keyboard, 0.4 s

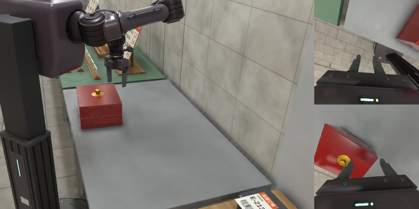R -169 582 1403, -1 100 0, 82 1 -58, 79. L -529 645 1618, 0 100 0, 60 0 -80, 36. Base. Camera 795, 2 44 90, 100 -4 0

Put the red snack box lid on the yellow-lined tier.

R> d2 r1
